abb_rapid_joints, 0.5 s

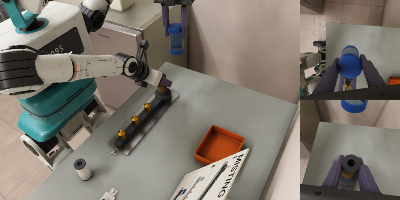R joints 118 -6 -119 95 -64 17 3, 381 240 80, 7 67 -74, 100 -9 0, 34. L joints -17 124 37 105 126 -95 135, 378 341 234, 0 0 -100, 98 20 0, 51. Torso joints 308. Base. Camera 797 -348 695, -46 54 -70, 82 56 -10
T_ROB_R: MoveAbsJ [117.7,-5.6,-118.8,95.3,-64.0,17.5,3.5], vmax, fine, tool0;
T_ROB_R: g_MoveTo 33.5;
T_ROB_L: MoveAbsJ [-17.0,124.4,37.1,105.4,125.8,-95.2,135.1], vmax, fine, tool0;
T_ROB_L: g_MoveTo 51.4;
Set_torso [307.5];
Set_base [0.0,0.0,0.0];

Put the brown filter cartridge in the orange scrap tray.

T_ROB_R: MoveAbsJ [120.5,-2.6,-113.4,96.1,-61.3,23.2,2.2], vmax, fine, tool0;
T_ROB_R: g_MoveTo 0.0;
T_ROB_L: MoveAbsJ [-16.4,124.3,37.2,106.2,125.9,-95.3,135.8], vmax, fine, tool0;
T_ROB_L: g_MoveTo 41.7;
Set_base [0.1,0.2,0.0];
